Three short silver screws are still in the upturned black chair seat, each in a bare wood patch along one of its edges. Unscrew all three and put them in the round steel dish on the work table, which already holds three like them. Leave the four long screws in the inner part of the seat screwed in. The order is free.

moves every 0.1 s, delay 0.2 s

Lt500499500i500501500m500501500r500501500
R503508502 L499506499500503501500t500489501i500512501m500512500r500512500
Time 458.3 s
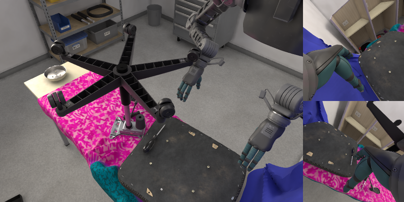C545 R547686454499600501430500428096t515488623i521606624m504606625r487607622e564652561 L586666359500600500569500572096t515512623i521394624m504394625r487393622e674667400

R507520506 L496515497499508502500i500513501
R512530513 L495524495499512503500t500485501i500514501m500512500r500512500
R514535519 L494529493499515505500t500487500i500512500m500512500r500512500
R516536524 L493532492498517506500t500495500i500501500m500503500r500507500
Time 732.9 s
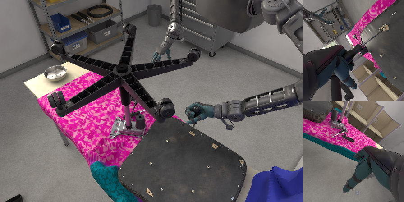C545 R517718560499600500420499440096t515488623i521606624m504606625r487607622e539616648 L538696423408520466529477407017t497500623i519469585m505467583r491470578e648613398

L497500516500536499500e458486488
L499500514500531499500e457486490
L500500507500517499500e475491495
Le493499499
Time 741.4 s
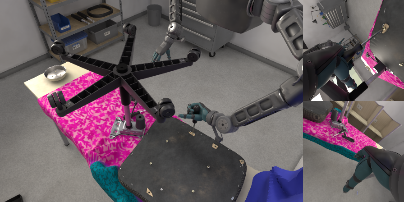C545 R517718560499600500420500440096t515488623i521606624m504606625r487607622e539616649 L537696432404521519476477406017t497500623i519469579m506467572r491472568e629605392

Li500499497
Li500499497
Li500498497
hold
L500500499500497500500
L499500494500485501500
L499501489501472501500
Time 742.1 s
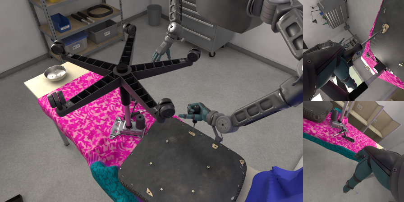C545 R517718560499600500420500440096t515488623i521606624m504606625r487607622e539616649 L537696432404521519476477406019t497500623i519466573m505467571r492472567e629605392

L502501487501468500500
L504501487500470500500
L505501488499473501500
L506501490500474501500
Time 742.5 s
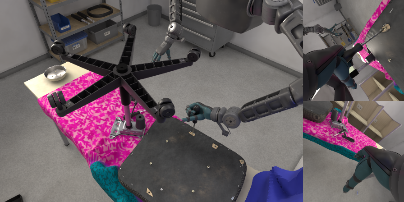C545 R517718560499600500420500440096t515488623i521606624m504606625r487607622e539616648 L537696426404521482513478403019t497500623i519466573m505466571r492471567e640608395

L506501490500474500500e519516512
L507501491500473501500e514518512
L509502491499469501500e506519509
L511502490499466501500
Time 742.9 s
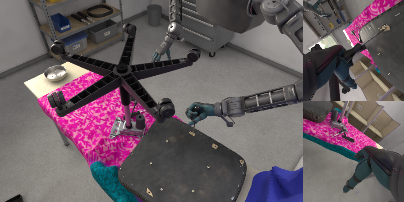C545 R517718560499600500420500440096t515488623i521606624m504606625r487607622e539616648 L539696420417521448548478415019t497500623i519466573m505466571r492471567e650614400

L513502491499464500500
L515502492499463500500
L515502494499462500500
L516502497499462500500
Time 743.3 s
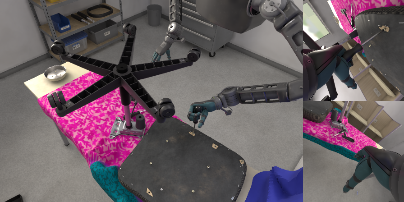C545 R517718560499600500420499440096t515488623i521606624m504606625r487607622e539616648 L546696414452522415582478447019t497500623i519466573m505466571r492471567e650622403

L517502500498462500500
L517502502498462501500e472540521
L516502504498461501500e469539524
L514502505497466500500
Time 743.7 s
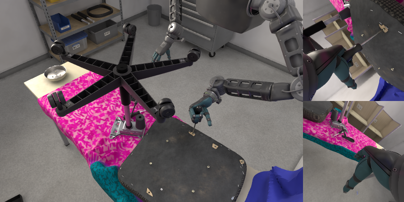C545 R517718560499600500420500440096t515488623i521606624m504606625r487607622e539616648 L554696412502523403597477497019t497500623i519466573m505466571r492471567e643637409

L508502504497480499500
L504502502498492499500
hold
hold
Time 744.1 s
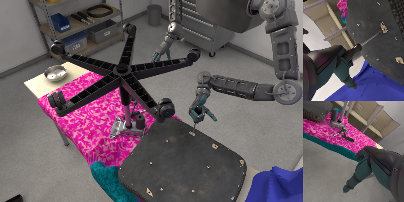C545 R517718560499600500420499440096t515488623i521606624m504606625r487607622e539616648 L560696414538523410592477533019t497500623i519466573m505466571r492471567e634648416

Li500501504m500500506r500500506
Lm500498508r500499508
Li501500504r500498508
Li500501503m501499506r500498508
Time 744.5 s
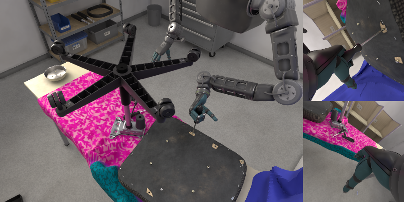C545 R517718560499600500420499440096t515488623i521606624m504606625r487607622e539616648 L561697414539523411591477534019t497500623i519466575m505466574r492472570e634649417

Li500501503m500502502r500501504
Lm500503502r500501503
Li500501503m500502501r500501500
Li500501503
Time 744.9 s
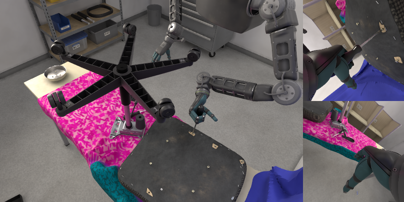C545 R517718560499600500420499440096t515488623i521606624m504606625r487607622e539616649 L561697414539521411591477535019t497500623i519467579m505466581r492471579e634649417

Li500501503r499499499
Li500501503
Li500501503
hold
L498499500500503500500
L492499497499517501500
L486499495499533501500m501499500
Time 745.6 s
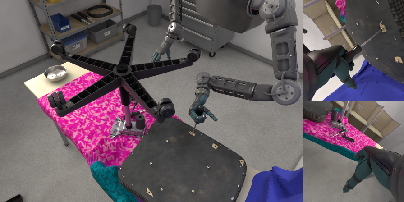C545 R517718560499600500420500440096t515488623i521606624m504606625r487607622e539616648 L560697414539521410591477534017t497500623i519469585m505467582r491470578e633649417

L484499495500541500500
L483499498500543499500
L482500503500543499500e523456479
L483500506500543500500
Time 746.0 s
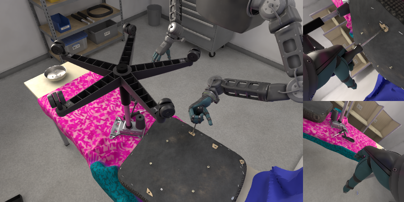C545 R517718560499600500420500440096t515488623i521606624m504606625r487607622e539616648 L552696412494520402597478489017t497500623i519469586m506467582r491470578e641639410

L484499508501543500500
L486500510501542499500
L489500509500536499500e505476492
L492501509500530499500e497482492
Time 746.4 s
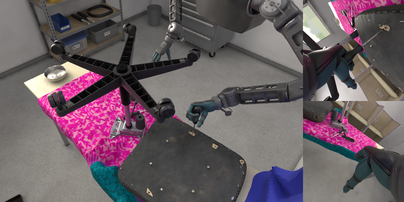C545 R517718560499600500420500440096t515488623i521606624m504606625r487607622e539616648 L543695416438519424573478435017t497500623i519469586m506466582r491470578e650622403

L493500509500527499500e490485491
L495500509500526499500e484484489
L495500509500526500500e479485488
L495500510500526500500e475488489
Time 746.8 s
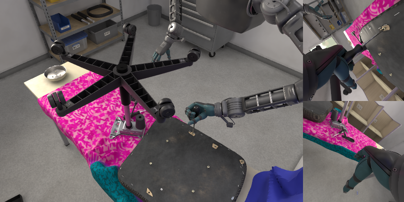C545 R517718560499600500420500440096t515488623i521606624m504606625r487607622e539616648 L539696422411520458537477410017t497500623i519469586m506466582r491470578e650614400

L496500514500530500500e469488489
L498499517500536500500e457485488
L499499514500532499500
L500500507500517498500
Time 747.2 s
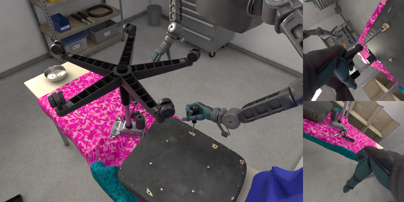C545 R517718560499600500420500440096t515488623i521606624m504606625r487607622e539616648 L537696428402519498498477403017t497500623i519469586m506466582r491470578e640608395

L501501503
hold
hold
hold
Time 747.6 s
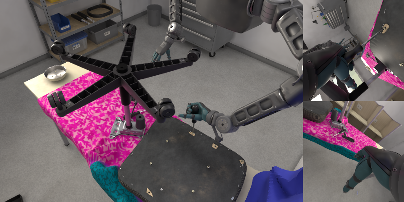C545 R517718560499600500420500440096t515488623i521606624m504606625r487607622e539616648 L537696432404521520476477406017t497500623i519469586m506466582r491470578e629605392

hold
Li500500496m499502492r501502492
hold
Li500500496r501502492
Li500500496m500499495r500500494
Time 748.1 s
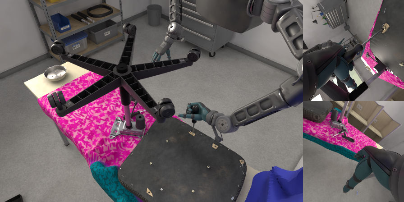C545 R517718560499600500420499440096t515488623i521606624m504606625r487607622e539616648 L537696432404521520476477406017t497500623i519469583m506467578r491471574e629605392

Lr499500495
Li500499497r499499495
Li500499497m500498497
hold
Li500499497
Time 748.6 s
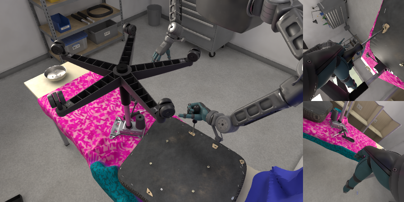C545 R517718560499600500420500440096t515488623i521606624m504606625r487607622e539616648 L537696432404521520476477406017t497500623i519468578m505467572r491472567e629605392

Li500499497m501499497r500499497
Li500498497
hold
L499500499500498501500
L499500494500485501500
L499501488500472501500
L503502486500468501500
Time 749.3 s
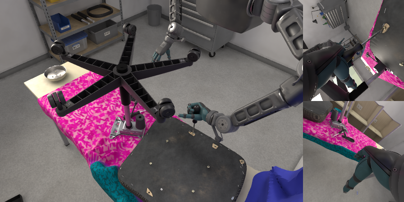C545 R517718560499600500420500440096t515488623i521606624m504606625r487607622e539616648 L537696432404520519477477405019t497500623i519466573m506467571r491471567e629605392

L504502487500470501500
L505502488500471501500
L506502489500472501500
L507502490499473501500e518516511
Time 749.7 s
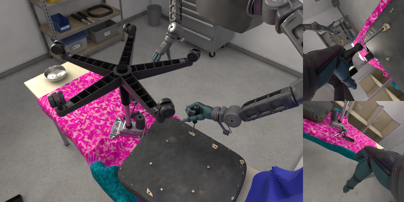C545 R517718560499600500420500440096t515488623i521606624m504606625r487607622e539616648 L537696425405520478518478404019t497500623i519466573m506466572r491471568e643610396

L507502490499472501500e514520512
L509502490499469501500e506521510
L512502490499465501500e496522507
L513503491499463501500
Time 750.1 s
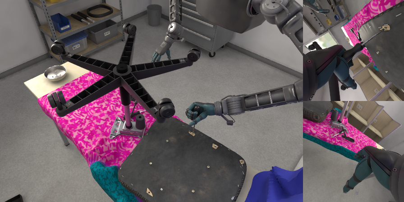C545 R517718560499600500420499440096t515488623i521606624m504606625r487607622e539616648 L540696419421521443553478418019t497500623i519466573m506466572r491471567e651616401

L515503493499462501500
L516503495499462501500
L517503497498462500500
L517502499498461500500
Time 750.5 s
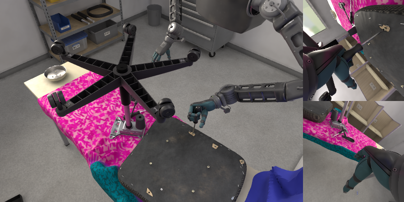C545 R517718560499600500420499440096t515488623i521606624m504606625r487607622e539616648 L546696413459522411587479455019t497500623i519466573m506466572r491471567e648626404

L517502502498461500500
L517502505498462501500e470538525
L514502506498469500500
L508502504498482500500
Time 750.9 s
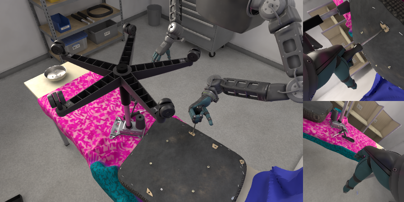C545 R517718560499600500420499440096t515488623i521606624m504606625r487607622e539616648 L554696412505522403598478500019t497500623i519466573m506466571r491471567e640641411

hold
hold
hold
Li500501504m500499506r500499507
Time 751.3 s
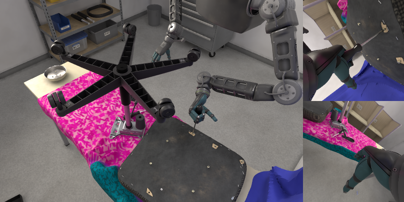C545 R517718560499600500420499440096t515488623i521606624m504606625r487607622e539616648 L560696413538522410592478533019t497500623i519466573m506466571r490471567e634649416

Lm500498507
Li501500504m500498507r500498508
Li500501503m500499506r500499506
Li500501503m500502503r500501504
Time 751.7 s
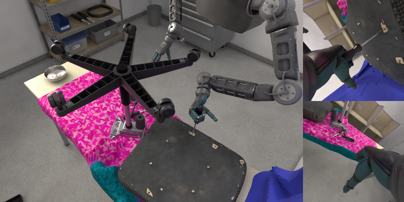C545 R517718560499600500420499440096t515488623i521606624m504606625r487607622e539616648 L561697413538522410592478534019t497500623i519467576m506466576r490471572e634649417

hold
Li500501503m500502501
Li500501503r501500500
Li500501503
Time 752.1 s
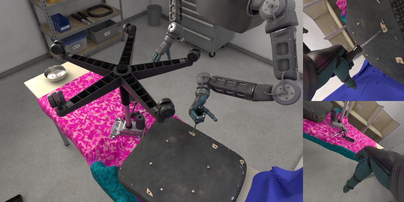C545 R517718560499600500420500440096t515488623i521606624m504606625r487607622e539616648 L560697414539521410591478534018t497500623i519468580m506466581r490471578e633649417

Li500501503r500499500
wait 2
L493499498500517499500
L485499495500535498500
L484499495500542498500
L483499498501542499500
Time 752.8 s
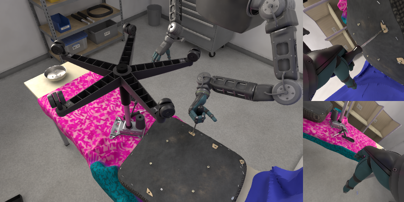C545 R517718561499600500420499440096t515488623i521606624m504606625r487607622e539616648 L558696413530521407594478526017t497500623i519469585m506467582r491470578e635647415

L482500503501542500500
L483500505501543500500
L484499508501543500500e516462487
L485499510501542500500e511468490
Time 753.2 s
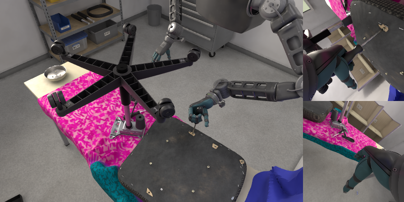C545 R517718560499600500420499440096t515488623i521606624m504606625r487607622e539616648 L549696413472520406592477468017t497500623i519469585m506467582r491470578e647630406

L489500510501536499500e505477493
L493501509500530499500e498483493
L494501508500526500500e491485491
L494500508500525500500e485485489
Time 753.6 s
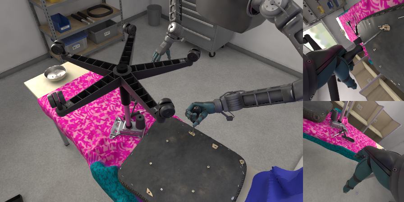C545 R517718560499600500420499440096t515488623i521606624m504606625r487607622e539616648 L541696418425521438559478422017t497500623i519469585m506467582r491470578e652617401

L495499509500525499500e479484488
L496499510500525499500
L496499512501528500500
L497500516501535500500
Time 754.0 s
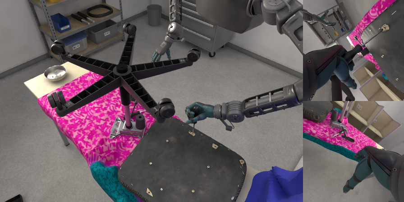C545 R517718560499600500420499440096t515488623i521606624m504606625r487607622e539616649 L538696423407520470525477406017t497500623i519469585m506467582r491470578e646611397

L498500516500534499500
L499500509500520499500e470490494
Le488496498
L501500501
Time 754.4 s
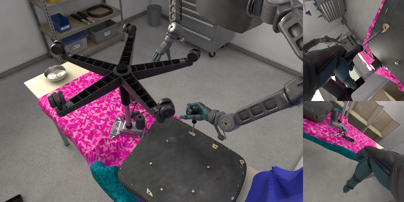C545 R517718560499600500420499440096t515488623i521606624m504606625r487607622e539616648 L537696431403521514481477404017t497500623i519469585m506467582r491470578e632605393

hold
Li500499497m500499496r500499496
Li499500496m500502492r501502492
Li499500496r501502492
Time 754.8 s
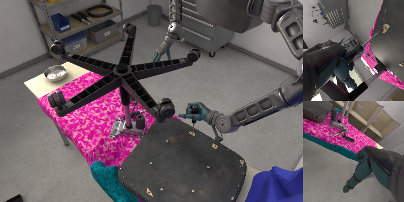C545 R517718560499600500420500440096t515488623i521606624m504606625r487607622e539616648 L537696432404521519476478406017t497500623i519469585m506467582r491470578e629604392

Li500500496m500501494r500501493
Li500499496m500499496r500500493
Lr500500493
Li500499497m499498497r500500493
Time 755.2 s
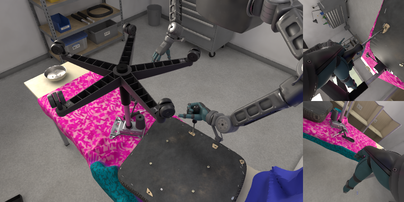C545 R517718560499600500420500440096t515488623i521606624m504606625r487607622e539616648 L537696432404521519476478406016t497500623i519469580m506468574r491471570e629604392

Li500499497m499498497
hold
Li500499497m499498497
Li500499497
Li501498497
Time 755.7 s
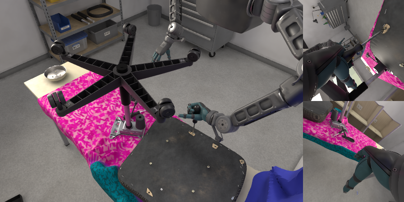C545 R517718560499600500420500440096t515488623i521606624m504606625r487607622e539616648 L537696432404521519476478405018t497500623i519467574m505467571r491472567e629604392

hold
Li501498497
hold
L499500498500496501500
L499500492499482501500i500499498
L500501487499470501500
L503501487500469501500
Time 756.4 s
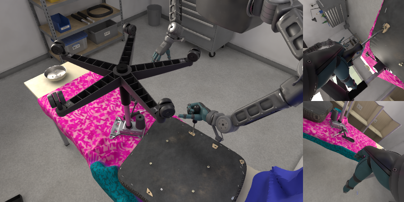C545 R517718560499600500420499440096t515488623i521606624m504606625r487607622e539616648 L537696431403521514481478404020t497500623i520465572m505466571r491472567e629605392

L504501487500471501500
L504501488499473501500
L506501490499474501500
L506501490500474501500e517516511
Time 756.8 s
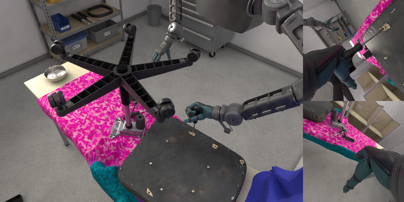C545 R517718560499600500420500440096t515488623i521606624m504606625r487607622e539616648 L537696424405520476519478404020t497500623i520465572m504466571r491472567e644610396

L507501490500472501500e513520512
L509502490499469501500
L511502490499466501500
L513502491499464501500
